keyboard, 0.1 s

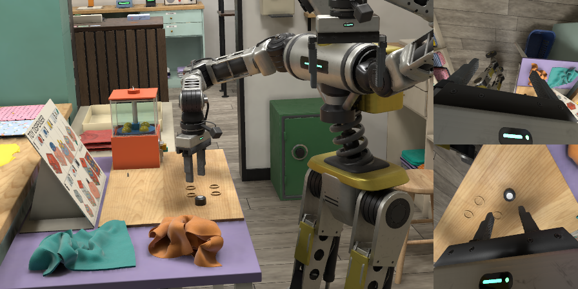R -80 608 1856, 0 100 0, -48 1 -88, 53. L 234 253 1307, 0 100 0, -100 0 7, 110. Base. Camera 697, -1 27 96, 100 4 0

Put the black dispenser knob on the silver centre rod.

R> d3 f4 s7 q4
